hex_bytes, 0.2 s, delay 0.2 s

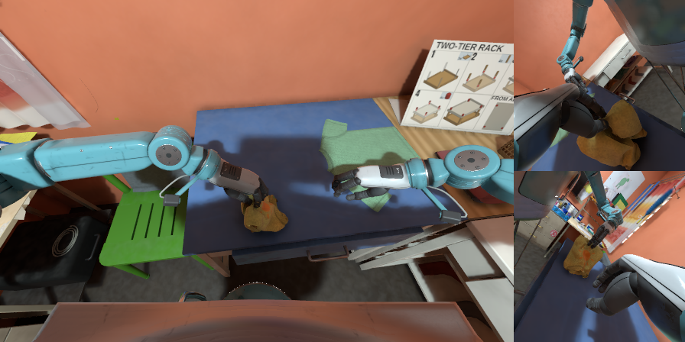R 227 427 227, -33 94 8, -92 -34 21, 23, tips 15 28 125, 21 65 126, 4 66 125. L -12 420 202, 24 97 -2, -96 24 11, 0, tips 15 -42 123, 22 -56 126, 4 -56 125. Base. Head 0 55. Camera 1315, 0 82 57, 100 0 0

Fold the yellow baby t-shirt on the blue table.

800800800800800800C3780080080080080080080080080080095C89B8AA8087FDFFF800800800800800800800800800800800800800800
